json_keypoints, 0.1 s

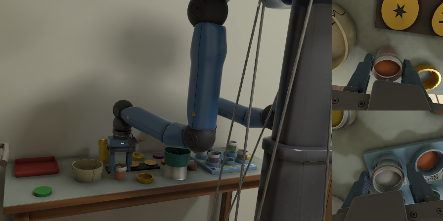R 490 33 56, 0 0 -100, 23 -97 0, 66. L 307 416 40, 0 0 -100, 16 -99 0, 53. Base. Camera -794 512 488, 96 -22 -19, -21 -97 8
{"right": {"points": [490.5, 32.9, 176.4, 480.5, 74.3, 56.3, 500.3, -8.9, 56.5]}, "left": {"points": [307.3, 415.8, 159.9, 313.3, 380.2, 39.8, 301.3, 451.7, 39.9]}, "base": [0.0, 0.0, 0.000]}

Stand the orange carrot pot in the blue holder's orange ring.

{"right": {"points": [489.8, 32.7, 179.9, 480.0, 74.2, 59.8, 499.8, -9.0, 59.9]}, "left": {"points": [308.0, 415.4, 166.1, 313.5, 382.6, 46.0, 302.5, 448.6, 46.1]}, "base": [0.1, 0.0, 0.000]}
